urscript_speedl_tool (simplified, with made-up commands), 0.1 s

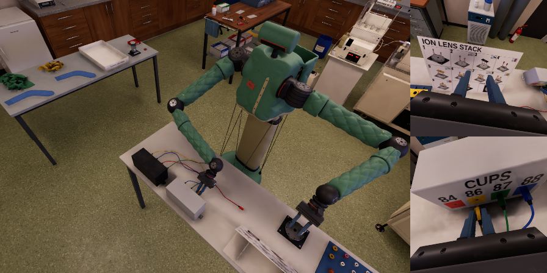R 60 1275 647, -45 73 -51, -75 0 66, 14. L 483 992 339, -55 67 -50, -67 0 74, 36. Base. Camera 1326, 6 75 66, 100 -8 0

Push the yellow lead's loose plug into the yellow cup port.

right: speedl(in_tool([0.014, 0.006, 0.018, 0.00, 0.00, 0.00]), a=5)
right: rq_move(255)
left: speedl(in_tool([0.000, 0.000, 0.000, 0.00, 0.00, 0.00]), a=5)
left: rq_move(171)
set_base([0.000, 0.000, 0.00])
